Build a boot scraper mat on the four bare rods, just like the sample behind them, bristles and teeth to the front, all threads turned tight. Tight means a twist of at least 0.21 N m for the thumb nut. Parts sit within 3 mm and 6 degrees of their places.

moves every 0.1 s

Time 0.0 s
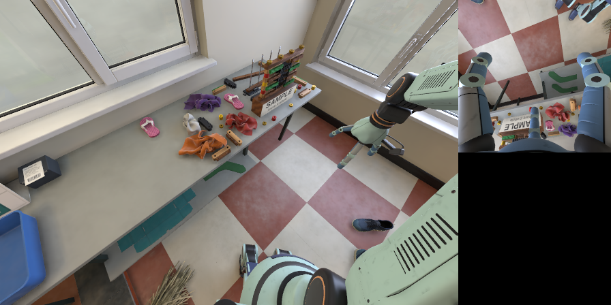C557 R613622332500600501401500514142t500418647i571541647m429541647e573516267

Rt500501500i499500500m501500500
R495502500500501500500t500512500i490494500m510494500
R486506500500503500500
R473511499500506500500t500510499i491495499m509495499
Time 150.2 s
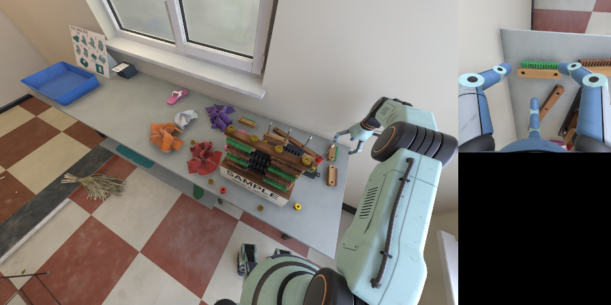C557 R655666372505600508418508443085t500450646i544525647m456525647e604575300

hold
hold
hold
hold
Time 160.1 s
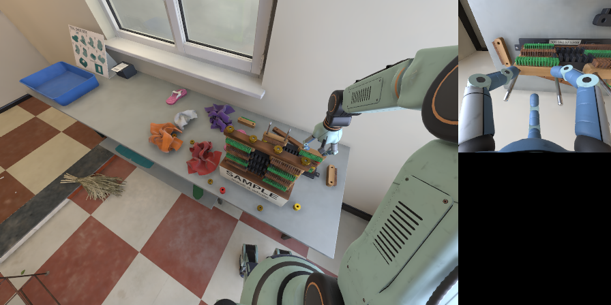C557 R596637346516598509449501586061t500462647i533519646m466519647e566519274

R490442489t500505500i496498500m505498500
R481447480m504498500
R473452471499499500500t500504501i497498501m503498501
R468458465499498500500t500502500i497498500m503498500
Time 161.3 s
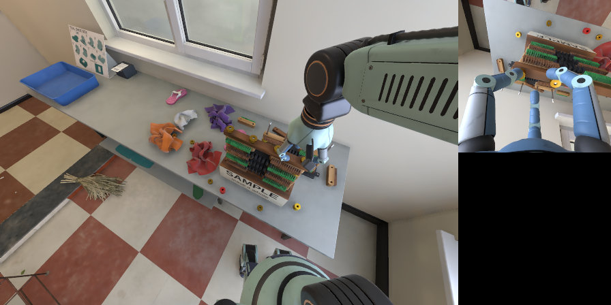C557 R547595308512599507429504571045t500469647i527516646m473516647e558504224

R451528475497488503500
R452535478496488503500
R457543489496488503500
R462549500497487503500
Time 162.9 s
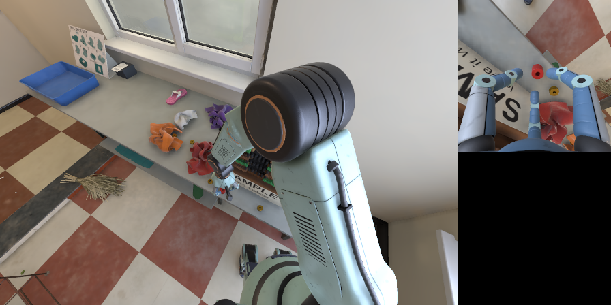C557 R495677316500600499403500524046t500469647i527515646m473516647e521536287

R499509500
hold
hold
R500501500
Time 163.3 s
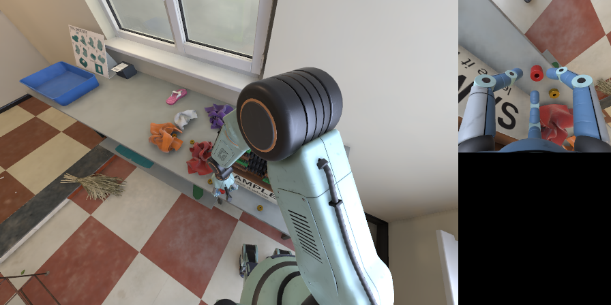C557 R494679316500600500403500523046t500469647i527515646m473516647e520538288

hold
R498504501
R496508502500500499500
R496512502
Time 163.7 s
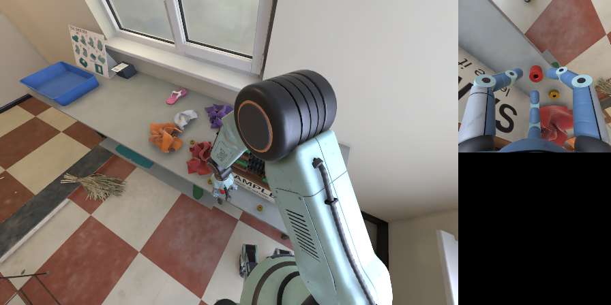C557 R493681316500600500403500523046t500469647i527515646m473516647e518539289

R498514501
R500513500
R500511500t500506500i495497500m505497500
R500508500t500512500i490494500m510494500
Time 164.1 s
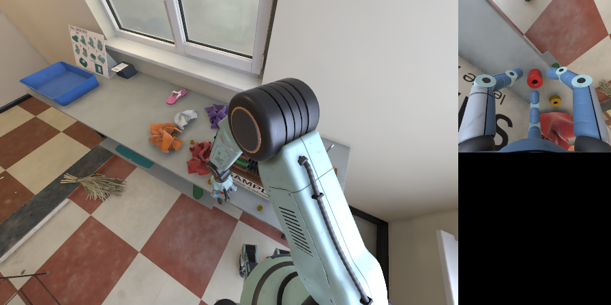C557 R493686316501600500403501523044t500470647i526515646m474515647e516544292

R500504500t500512500i490494500m510494500
Rt500503500i495497500m505497500
Rt500505498i495497498m506496498
Rt500507497i492495496m509495496
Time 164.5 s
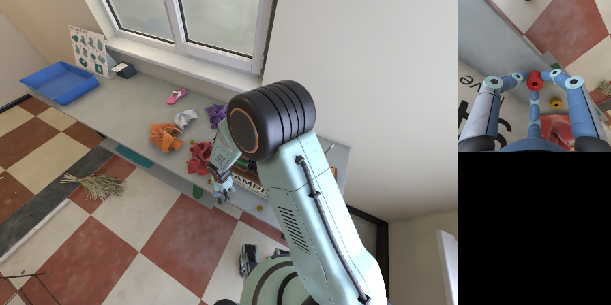C557 R493687316500600500403500523025t500480647i518510647m482511647e516545292

hold
hold
hold
hold
R502491499i492496497
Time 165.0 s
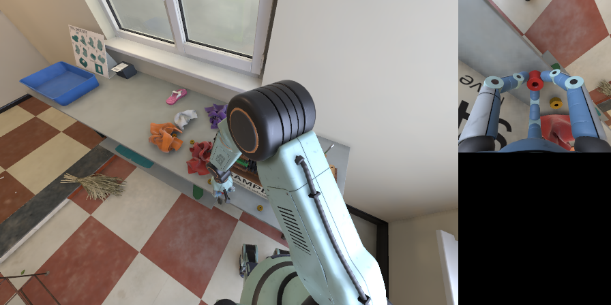C557 R493687316500600500403500523023t500481646i518510646m483511647e516544292

R505479496
R513465491
R521455486500501500500
R527451482500503500500
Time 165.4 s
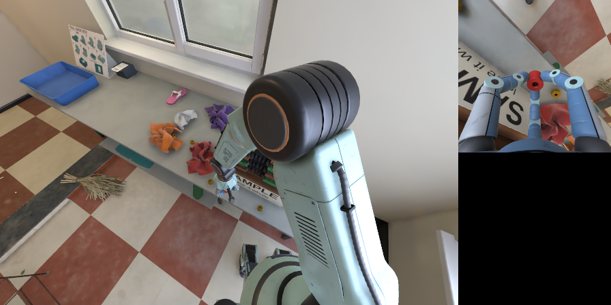C557 R497676314500600500403500523023t500481646i518510646m483511647e523532284

R531450479500505500500
R533451477499507499500
R534452477499508499500
R534453478499509499500
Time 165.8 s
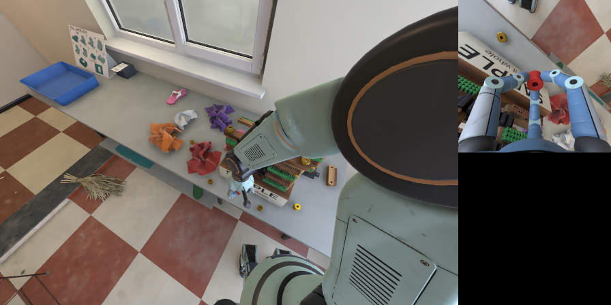C557 R512652303500600501406500533023t500481646i518510646m483511647e539515266

R534452478499511499500
R534453478499512499500
R535453479499513499500
R538456483499513499500
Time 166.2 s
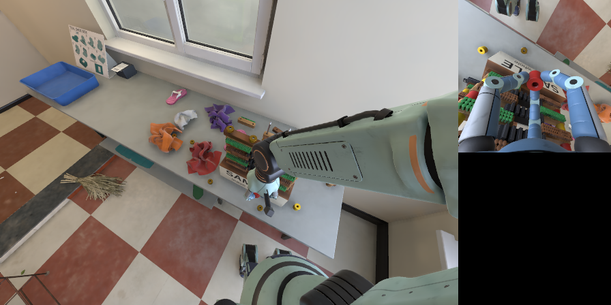C557 R528631294500600501413500549023t500481646i518510646m483511647e554505240

R542457488499514499500
R546459492499514499500t500505498i492497496
R548462497500513499500
R550465502500513499500
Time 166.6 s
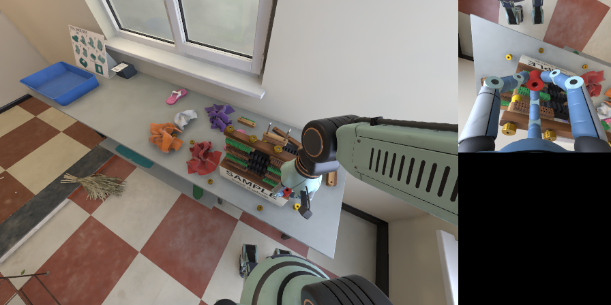C557 R547613290500600501424499565023t500481646i517510646m483510647e558504216

R552469507499513499500
R553476517499513499500
R554484527499512498500
R553493534499510498500
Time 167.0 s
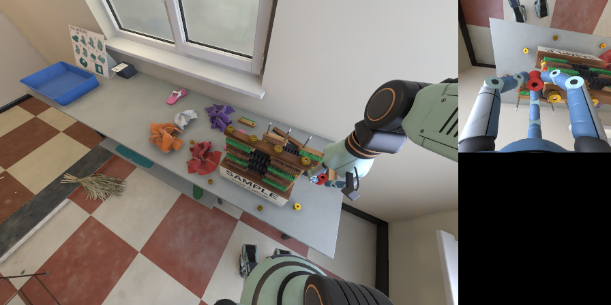C557 R570602297500600500438499578023t500481646i517510646m483510647e551504220

R552500537500509499500
R549508540500507499500
R547515541500505498500
R546520543501503498500
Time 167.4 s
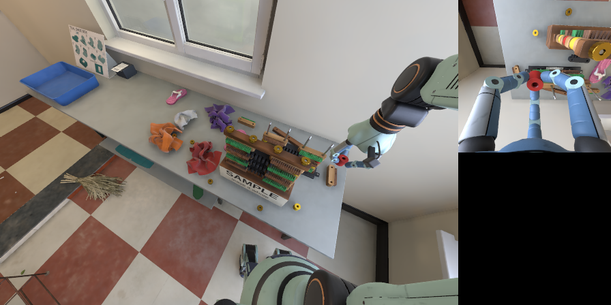C557 R592605313500600499447500584023t500481646i517510646m483510647e558506242

R543520542
R539519537
R533517532
R523512523
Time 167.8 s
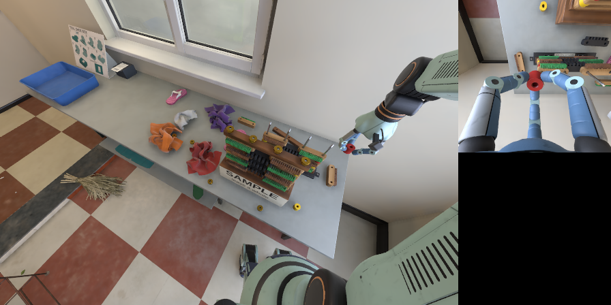C557 R608613329500600500447500585023t500481646i517510646m483510647e569513261

R514507514
R507503506
hold
hold
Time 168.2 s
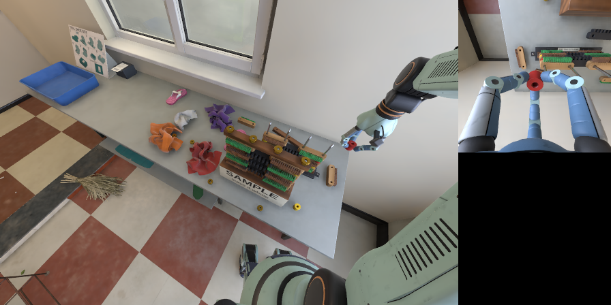C557 R612614333501600500447500585023t500481646i517510646m483510647e571515264

R500501500
hold
B501503500
B503507500
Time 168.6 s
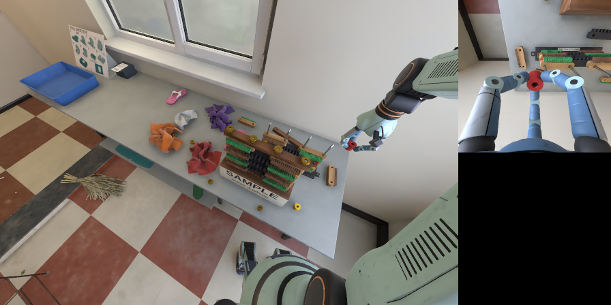C557 R612615333501600501447500585023t500481646i517510646m483510647e571515265

B506511500
B508515500
B510519500
Ri493497498m509496496 B511522500
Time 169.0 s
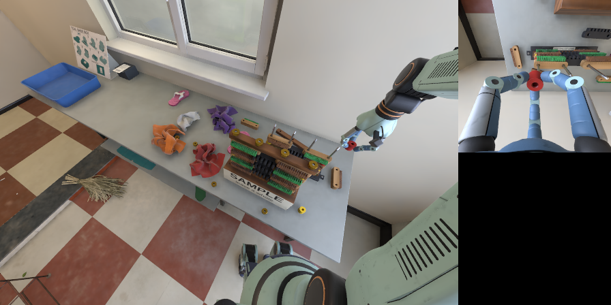C557 R612615333501600501447500585023t500481646i517510646m483510647e571515265

B513526500
B515529500
B516532500
B517534500
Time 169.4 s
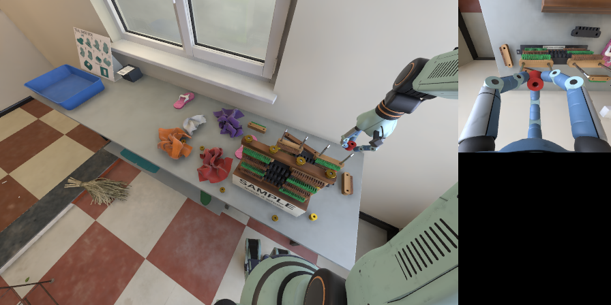C557 R612615333501600501447500585023t500481646i518510646m483511646e569515266

B518535500
B519536500
B519538500
B519538500
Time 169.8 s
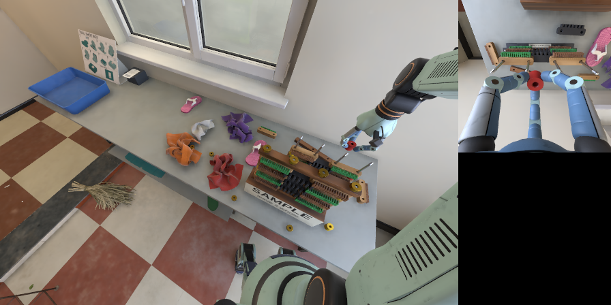C557 R612615333501600501447500585023t500481646i518510646m483511646e571515264

B519537500
B519535500
B518534500
B516532500
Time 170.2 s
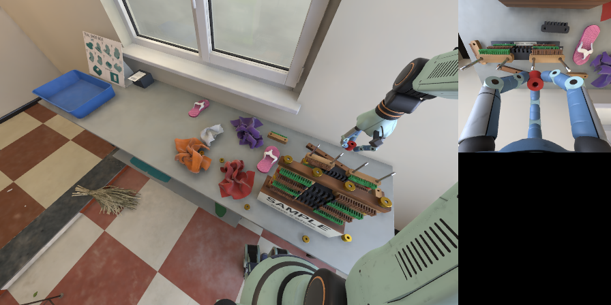C557 R612615333501600501447500585023t500481646i518510646m483511646e571515264

B515530500
B514528500
B512524500
B510520500
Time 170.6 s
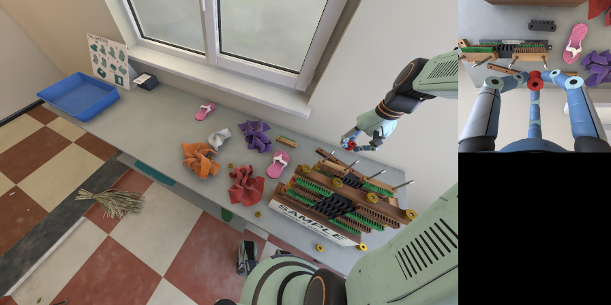C557 R612615333501600501447500585023t500481646i518510646m483511646e570515265

B508516500
B507513500
B504508500
hold
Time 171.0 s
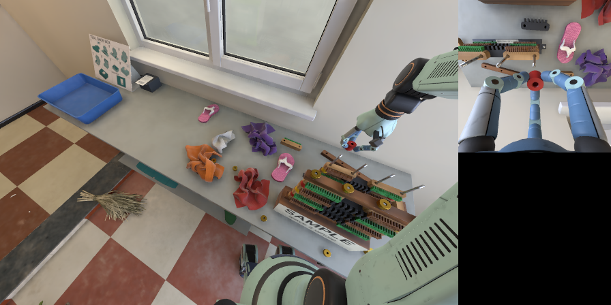C557 R612615333501600500447500585023t500481646i518510646m483511646e572515264

hold
hold
hold
hold
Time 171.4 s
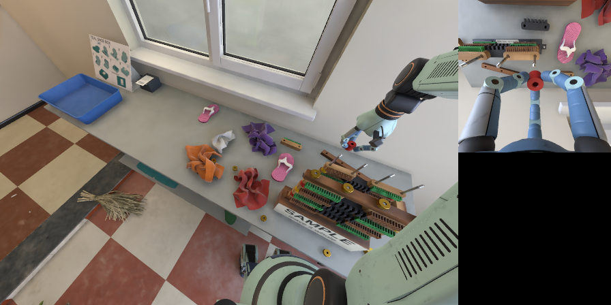C557 R612615333501600501447500585023t500481646i518510646m483511646e571515264

R501509500500500501500
R502519499500500502500
R502521499i492496496m508495496
R501518500500500501500
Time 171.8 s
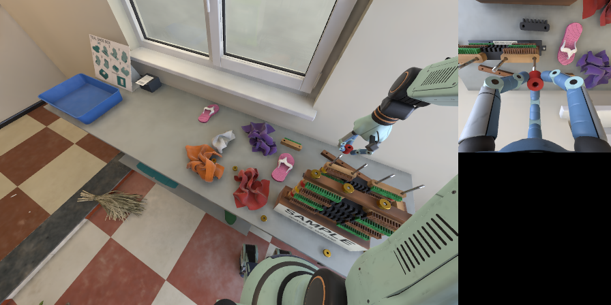C557 R612621333500600500447499585023t500481646i518510646m483511646e573516267

R500514500
R500509500
R500507500
R500508500
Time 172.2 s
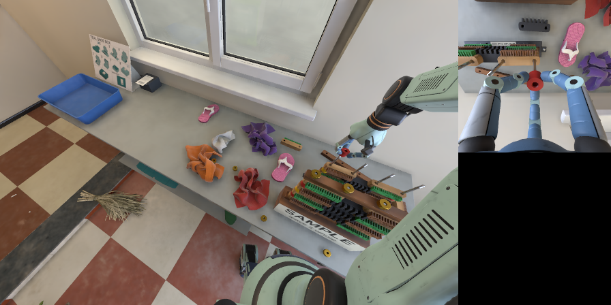C557 R613626333499600500447499585023t500481646i518510646m483510646e574518269

R500510500
R499513500
R499523500
R500532500
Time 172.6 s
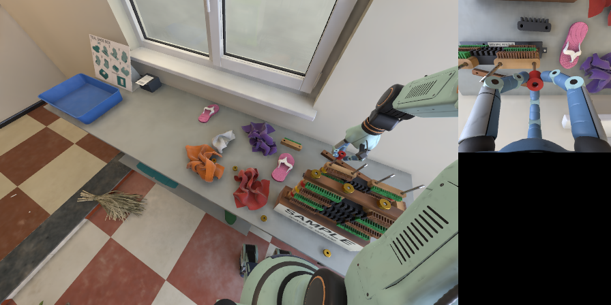C557 R612633333499600500447499585023t500481646i518510646m483510646e576520272

R500536500
R500534500
R500522500
R500510500
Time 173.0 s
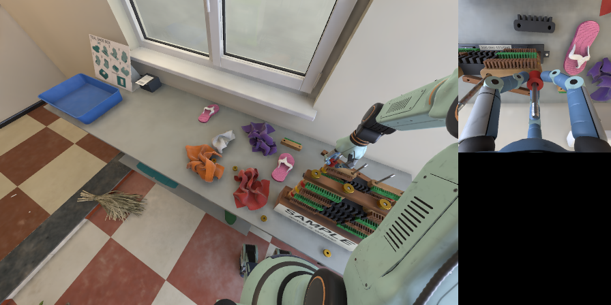C557 R612646332499600500447499585023t500481646i518510646m483510646e579525278

hold
Rt500504498i494498498m506496497
Rt500501499i498499499m502499499
Rt500499500i501501500m499501500
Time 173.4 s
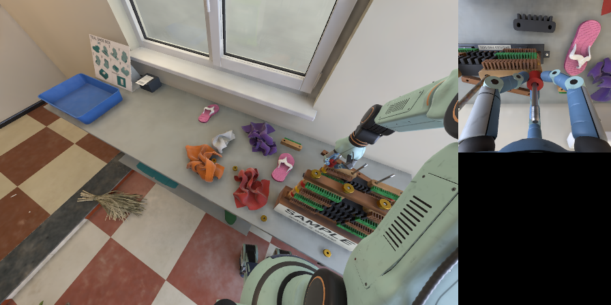C557 R612647333499600500447499585024t500481646i518510646m483510646e579525278

Rt500497500i503502500m497502500
Rt500495500i504502500m496502500
Rt500490500i508505500m492504500
Rt500492500i506503500m494503500
